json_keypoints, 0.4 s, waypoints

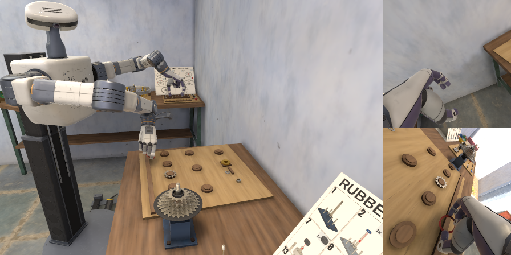R 452 -31 36, -11 -6 -99, 43 -90 0, 23, tips 16 21 106, 17 73 108, 6 44 66, -10 41 59, -22 41 54. L 466 361 236, 1 -1 -100, -86 -50 -1, 55, tips 15 -12 124, 24 -82 125, 7 -82 125, -10 -40 66, -21 -39 59. Base. Camera 814 -871 526, -19 91 -36, 98 20 0
{"right": {"points": [465.5, -23.9, 155.4, 443.0, -11.7, 36.3, 461.3, -50.0, 36.4], "thumb": [16.2, 20.7, 106.4], "index": [16.7, 72.8, 107.7], "middle": [6.0, 43.7, 66.1], "ring": [-9.7, 41.3, 59.4], "little": [-21.6, 40.7, 53.8]}, "left": {"points": [465.0, 362.1, 356.4, 434.0, 342.2, 236.2, 498.9, 379.9, 236.7], "thumb": [15.0, -11.8, 124.2], "index": [23.8, -81.9, 125.4], "middle": [6.6, -81.7, 125.5], "ring": [-9.8, -40.0, 66.0], "little": [-21.2, -39.3, 59.2]}, "base": [0.0, 0.0, 0.000]}

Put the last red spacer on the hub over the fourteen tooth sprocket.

{"right": {"points": [470.7, -39.4, 162.7, 453.5, -31.7, 43.4, 466.7, -56.0, 43.1], "thumb": [16.3, 23.4, 105.5], "index": [17.5, 68.8, 106.6], "middle": [6.0, 43.7, 66.5], "ring": [-9.9, 41.1, 59.6], "little": [-20.9, 40.0, 54.1]}, "left": {"points": [465.3, 362.2, 356.3, 434.0, 342.1, 236.1, 499.5, 380.2, 236.6], "thumb": [15.1, -11.8, 124.2], "index": [23.7, -82.1, 125.4], "middle": [6.6, -81.9, 125.5], "ring": [-9.9, -40.2, 65.6], "little": [-21.3, -39.8, 58.8]}, "base": [0.1, -0.1, 0.000]}
